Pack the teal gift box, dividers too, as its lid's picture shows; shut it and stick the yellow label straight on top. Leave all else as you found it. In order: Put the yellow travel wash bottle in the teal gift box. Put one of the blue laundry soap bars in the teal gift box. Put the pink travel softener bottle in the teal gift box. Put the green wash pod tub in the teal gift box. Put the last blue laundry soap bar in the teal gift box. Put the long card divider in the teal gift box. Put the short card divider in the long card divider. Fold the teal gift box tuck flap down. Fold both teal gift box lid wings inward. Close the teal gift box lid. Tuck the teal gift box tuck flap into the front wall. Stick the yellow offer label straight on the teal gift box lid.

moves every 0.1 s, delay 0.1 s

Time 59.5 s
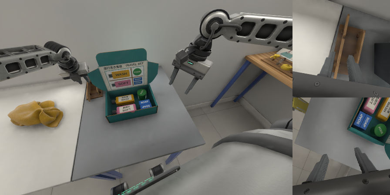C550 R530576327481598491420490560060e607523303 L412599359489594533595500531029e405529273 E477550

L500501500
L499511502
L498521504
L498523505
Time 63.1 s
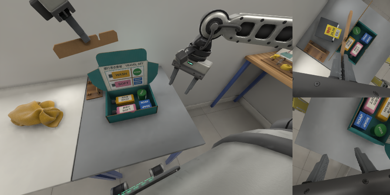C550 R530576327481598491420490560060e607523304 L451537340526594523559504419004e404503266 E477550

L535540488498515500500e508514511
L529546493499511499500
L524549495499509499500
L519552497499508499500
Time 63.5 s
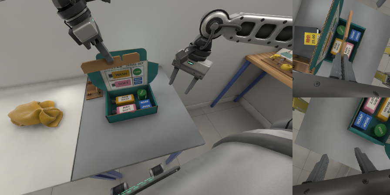C550 R530576327481598491420490560060e607523304 L468553335530594514538502408004e406509271 E477550

L515552498500506500500
L511550499500505500500
L507547499500504500500
L504543500500502499500
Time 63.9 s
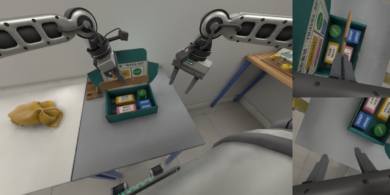C550 R530575327481598491420490560060e607523304 L475576334532594510528500404004e409521275 E477550

L503537500500501499500
L502521500500501500500
hold
R500500500 L499500500
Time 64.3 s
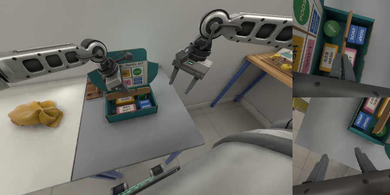C550 R530576327481598491420490560060e607523303 L476591334533594509526500403004e410529276 E477550

hold
hold
hold
L501509500
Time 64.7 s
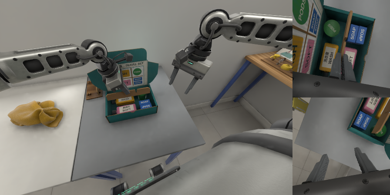C550 R530576327481598491420490560060e607523304 L476591334533594509526500403004e410529276 E477550

L502519500
L501525500
L500527500
L500527500
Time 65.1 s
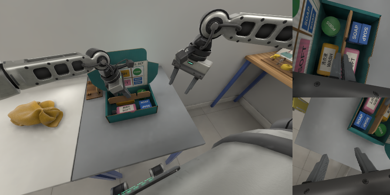C550 R530576327481598491420490560060e607523304 L476599334533594509526500403004e411533276 E477550

L501523500
L500518500
L500513500500500500510
L500508500500500500509
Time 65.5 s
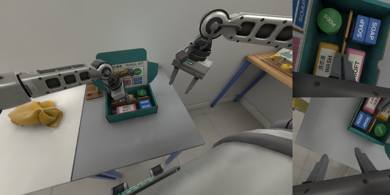C550 R530576327481598491420490560060e607523304 L477609334533594509526500403014e413539276 E477550

hold
hold
hold
hold
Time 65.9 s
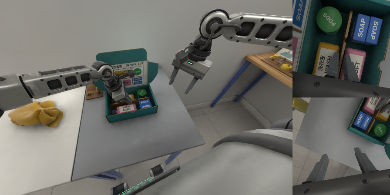C550 R530576327481598491420490560060e607523304 L477609334533594509526500403013e413539276 E477550

hold
hold
hold
hold
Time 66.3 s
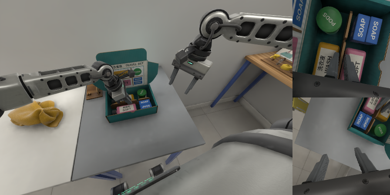C550 R530576327481598491420490560060e607523304 L477609334533594509526500403013e413539276 E477550

L495489499
L489474497500498499500
L483462495500494498500e477476489
L478458492500490497500e472475484
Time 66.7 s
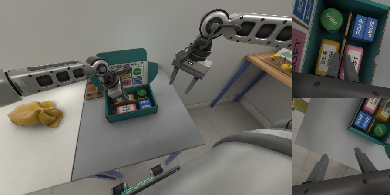C550 R530576327481598491420490560060e607523304 L473602333534594510528500404013e410536275 E477550

L474455493500486494500e468478479
L470455495499483492504e468480474
L467457500497480492500
L466458505496478492506
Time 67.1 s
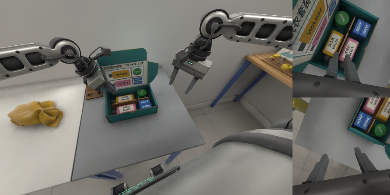C550 R530575327481598491420490560060e607523304 L461582330539590518549496413017e397526266 E477550

L465461512495476493500
L464465518493473495503
L465473523491472498500
L468482526490471501504
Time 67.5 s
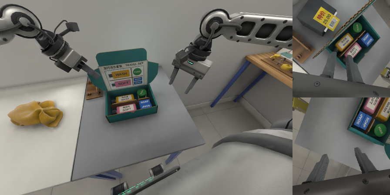C550 R530575327481598491420490560060e607523304 L444565337538589526580482443023e391518259 E477550

L473493527489471504500
L477502526489471506500
L480513524490472508500
L482523523492472509500
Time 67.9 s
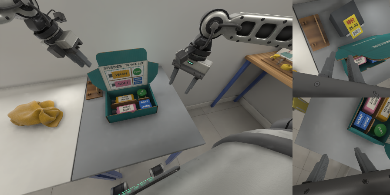C550 R530575327481598491420490560060e607523304 L433565348520595523598483486027e400514267 E477550

L485534521493473510500
L487543519494475510500
L491548515496480508500
L494548512498486506500
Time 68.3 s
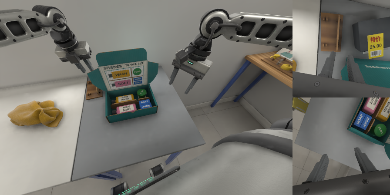C550 R530575327481598491420490560060e607523304 L428580356501598518598495520027e409518274 E477550

L496543509499492504500
L497536507500496502500
L499521504501498501500
L500507501
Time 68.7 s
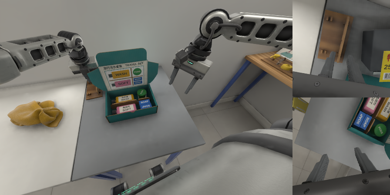C550 R530575327481598491420490560060e607523304 L426597359494599516595500532027e419529280 E477550

hold
hold
L498511502
L497522504500501500500
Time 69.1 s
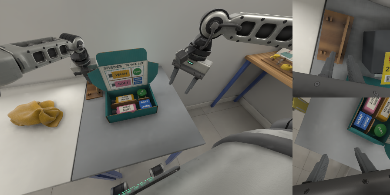C550 R530575327481598491420490560060e607523304 L425599360494598517595500532027e419530280 E477550

L499525504
L500520503
L500511502
L499504501
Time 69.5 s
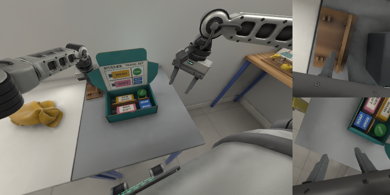C550 R530575327481598491420490560060e607523304 L425607361494598517595500531027e423536281 E477550

hold
L500500500500500500473
hold
hold
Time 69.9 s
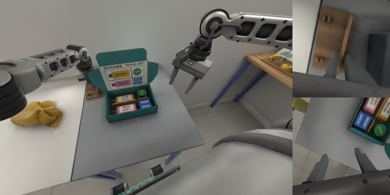C550 R530575327481598491420490560060e607523304 L425608361494598517595500531004e424537282 E477550

hold
hold
hold
L500485500
L501468499
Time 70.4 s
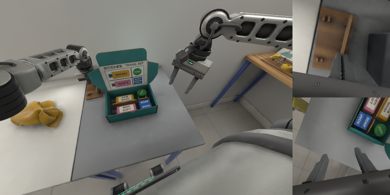C550 R530575327481598491420490560060e607523304 L425607361494598517595500531004e424537282 E477550

L501456498
L501451498500499500500
L501447498500499501500
L503447497500500501500e496466494
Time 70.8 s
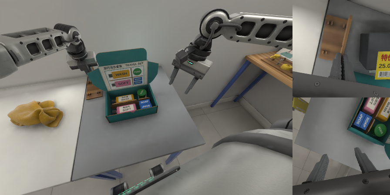C550 R530575327481598491420490560060e607523304 L425587360494598517595500532004e419526280 E477550

L504448494501500502500
L506449491502499503500
L509450488502499503500
L510451485502499503500
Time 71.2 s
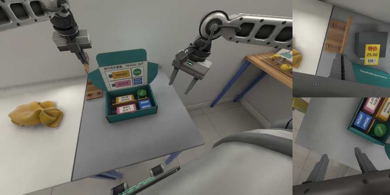C550 R530576327481598491420490560060e607523304 L428565357490598519595503532004e417512277 E477550

L514454480502499503500
L518458476503498504500
L522464472503498504500
L526471468503499504500
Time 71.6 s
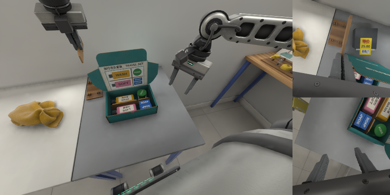C550 R530576327481598491420490560060e607523304 L436544347483596524593508535004e413495269 E477550

L530481465502499504500
L534490464501499503500
L537499465501500502500
L539507466e510487495
